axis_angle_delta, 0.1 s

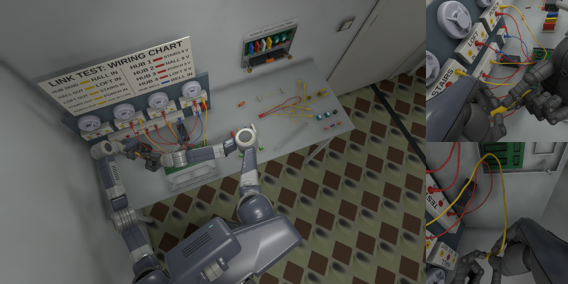R 611 28 245, 80 60 1, -15 21 -97, 0, tips 15 38 124, 17 55 125, 6 44 72, -10 40 64, -21 39 57. L 636 44 237, -26 3 -97, -55 82 17, 3, tips 18 -33 107, 19 -56 108, 7 -45 63, -10 -43 56, -22 -42 51. Base. Camera 66 -52 1474, 31 -18 -93, -57 -82 -3

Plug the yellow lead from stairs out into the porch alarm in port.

right position: 0.0 0.0 0.0; thumb: 0.0 0.5 -0.1; index: 0.0 -0.5 -0.1; middle: 0.0 0.0 -0.3; ring: 0.0 0.0 -0.3; little: 0.0 0.0 -0.2
left position: 0.0 0.0 0.0; gripper: 0.9; thumb: 0.0 0.5 0.1; index: -0.1 -0.4 0.0; middle: 0.0 0.1 0.0; ring: 0.0 0.1 0.0; little: 0.0 0.0 0.0
base: 0.0 0.0 0.0
